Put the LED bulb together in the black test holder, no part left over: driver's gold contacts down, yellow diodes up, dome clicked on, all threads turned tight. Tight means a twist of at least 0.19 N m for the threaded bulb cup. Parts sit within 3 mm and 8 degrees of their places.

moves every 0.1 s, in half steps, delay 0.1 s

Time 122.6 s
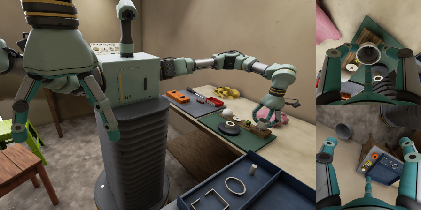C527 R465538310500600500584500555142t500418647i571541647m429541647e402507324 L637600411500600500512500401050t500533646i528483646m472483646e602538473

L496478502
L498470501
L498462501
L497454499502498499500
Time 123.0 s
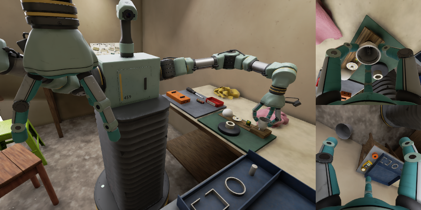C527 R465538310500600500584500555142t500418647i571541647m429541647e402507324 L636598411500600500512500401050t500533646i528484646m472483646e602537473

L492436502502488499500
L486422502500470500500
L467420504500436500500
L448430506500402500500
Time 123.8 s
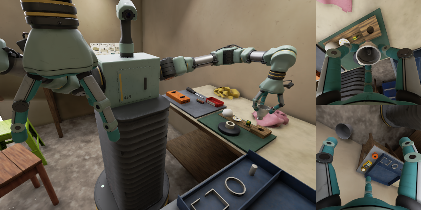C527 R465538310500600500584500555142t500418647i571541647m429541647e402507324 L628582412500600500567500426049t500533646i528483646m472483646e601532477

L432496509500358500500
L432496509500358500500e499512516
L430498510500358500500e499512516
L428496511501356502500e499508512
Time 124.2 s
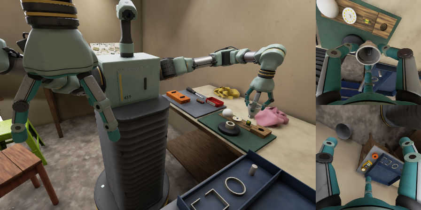C527 R465538310500600500584500555142t500418647i571541647m429541647e402507324 L618581414500600500600500491049t500533646i528483646m472483646e601535481

L422496512501356502500
L418500513500362500500
L420506512500386500500
L430510510500418500500
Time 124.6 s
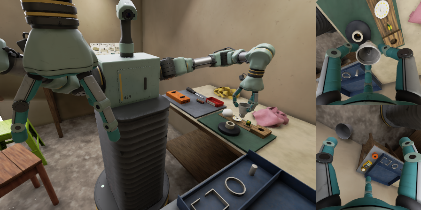C527 R465538310500600500584500555142t500418647i571541647m429541647e402507324 L606581415500600500579500561049t500533646i528483646m472483646e600537484

L451510507500452500500
hold
L486502504501490502500
L495498502
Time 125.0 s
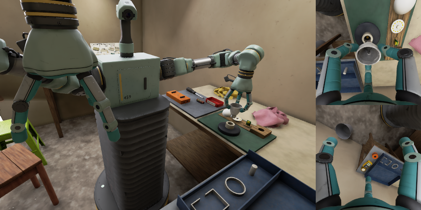C527 R465538310500600500584500555142t500418647i571541647m429541647e402507324 L598583416501600500553499585049t500533646i528483646m472483646e600539485

hold
hold
L498508501498506501500
L497520499498512501500
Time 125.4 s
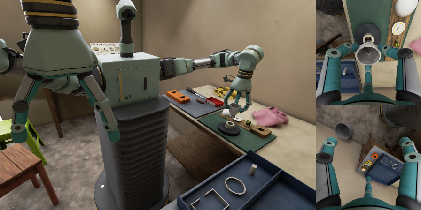C527 R465538310500600500584500555142t500418647i571541647m429541647e402507324 L597583417500600501552500586049t500533646i528483646m472483646e600539485

L497530499496516502500
L497534499497516499500
L497530499497512499500
L498526501
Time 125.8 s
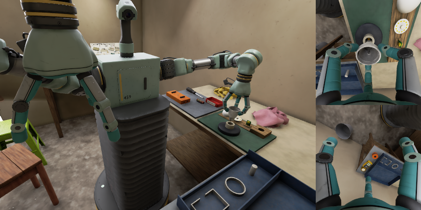C527 R465538310500600500584500555142t500418647i571541647m429541647e402507324 L597587416499600499557501582049t500533646i528483646m472483646e600541486

L498522501
L498520501
L498520501
L498518501
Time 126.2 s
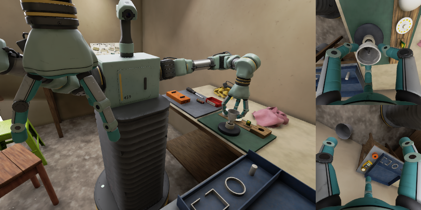C527 R465538310500600500584500555142t500418647i571541647m429541647e402507324 L597591416499600499559501580049t500533646i528483646m472483646e600542487

L498516501i480513491
L498512501
hold
hold
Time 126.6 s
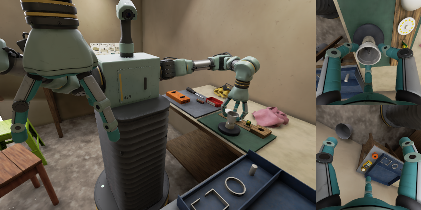C527 R465538310500600500584500555142t500418647i571541647m429541647e402507324 L597594416499600499559501580049t500533646i528484646m472483646e600543487

L496500502
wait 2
L498500501500524500500
L498500501500552500500
L498500501500594500500
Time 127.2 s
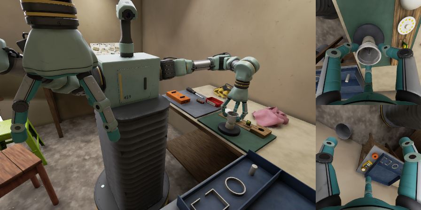C527 R465538310500600500584500555142t500418647i571541647m429541647e402507324 L597595416500600499561501579049t500533646i528484646m472484646e600544487

L496500502500626500500
L496500502500648500500e500488491
L496500502500660500500
L496500502500664500500
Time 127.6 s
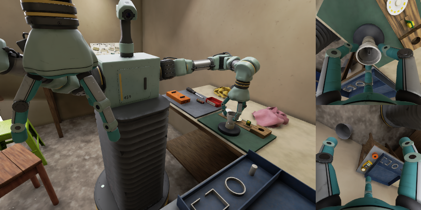C527 R465538310500600500584500555142t500418647i571541647m429541647e402507324 L597595416499600499597501525049t500533646i528484646m471484646e600543487

L496500502500666500500
L496500502500666500500
L496500502502666499500
L496500502502666499500e500484491
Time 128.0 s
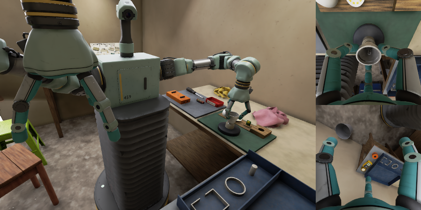C527 R465538310500600500584500555142t500418647i571541647m429541647e402507324 L597595416499600500582501443049t500533646i528484646m472484646e600542487

L496500502500666500500
L497500503500666500500
L497500503500666500500
L497500503500666500500
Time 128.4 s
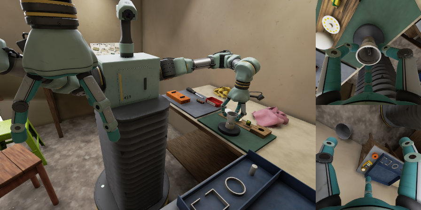C527 R465538310500600500584500555142t500418647i571541647m429541647e402507324 L597595416500600501520501402049t500533646i528484646m472484646e600540486

L496500502502666499500t500483494i481512492m521511492
L498500501502664499500
L498500501502664499500e499484494
L498500501500664500500
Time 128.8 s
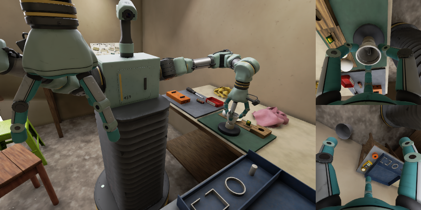C527 R465538310500600500584500555142t500418647i571541647m429541647e402507324 L597595416501600501430501428049t500533646i528484646m472483646e600539486

L499500503500666500500
L499500503500666500500
L498500501500662500500
L498500501500640500500
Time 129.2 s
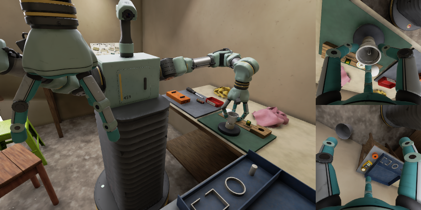C527 R464538310500600500584500555142t500418647i571541647m429541647e402507324 L597595416501600500400501507049t500533646i528484646m472483646e599537487

L498500501500612500500t500487496i485510495m516509495
L499500503500574500500t500496499i495504499m506503499
Lt500501500i501500500m499500500
Lt500502500i502499500m498499500
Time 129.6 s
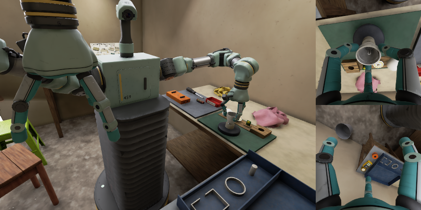C527 R465538310500600500584500555142t500418647i571541647m429541647e402507324 L597595416501600499420501560051t500534647i529483646m471483647e599537487

Lt500503500i502499500m498498500
Lt500504500i503498500m497498500
Lt500506500i505497500m495497500
hold
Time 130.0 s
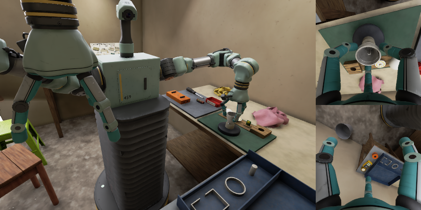C527 R465538310500600500584500555142t500418647i571541647m429541647e402507324 L597596416501600499423501564057t500537647i531482646m469482647e599537487

hold
hold
L498496501500496500500m499500500
L498496501500476500500
L498496501500450500500e501494493
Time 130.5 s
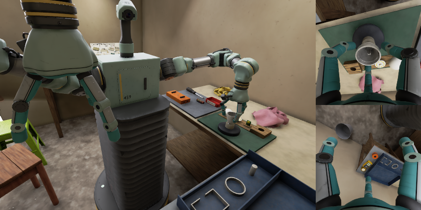C527 R465538310500600500584500555142t500418647i571541647m429541647e402507324 L597596416501600499423501564066t500541647i535480646m465479647e599537487

L498496501500410500500
L498494501498378501500
L496494502498354501500
L496494502498342501500
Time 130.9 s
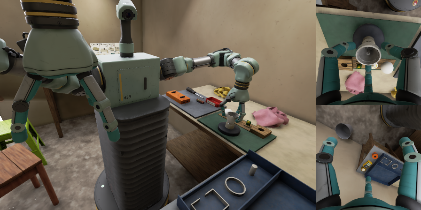C527 R465538310500600500584500555142t500418647i571541647m429541647e402507324 L597596416501600500405501531066t500541647i535479646m464479647e599537487

L496494502498338501500
L498492501498338501500e501500493
L498492501500338500500
L498492501501336502500
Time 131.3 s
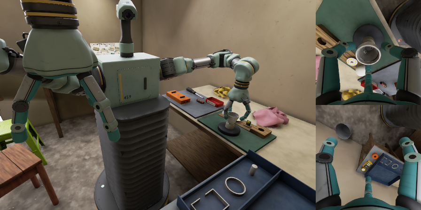C527 R465538310500600500584500555142t500418647i571541647m429541647e402507324 L597595416501600499413500451066t500541647i535479646m464480647e600539487

L498494501501336502500
L498494501500336500500
L498494501500336500500
L496494502500336500500
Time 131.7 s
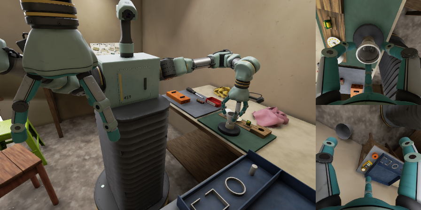C527 R465538310500600500584500555142t500418647i571541647m429541647e402507324 L597594416500600500481500402066t500541647i535479646m464480647e600539487

L496494502500336500500e502504495
L496496502500338500500
L498496501500338500500
L498496501500336500500
